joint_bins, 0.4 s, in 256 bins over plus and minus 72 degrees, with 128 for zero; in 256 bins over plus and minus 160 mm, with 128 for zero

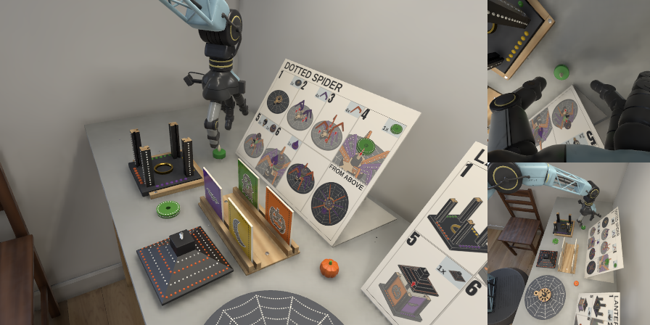R joints -16 73 -4 47 5 59 -8, 950 223 76, 2 1 -100, 94 34 3, 84, tips 0 -55 176, 30 123 159, 0 52 178, -30 125 157. Torso joints 599. Base. Camera 316 -330 479, 69 51 -52, 61 -79 3

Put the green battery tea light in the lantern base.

128 132 128 127 128 125 128 141 128 128 128 128 128 128 128 128 128 128 128 128 128 128 128 128
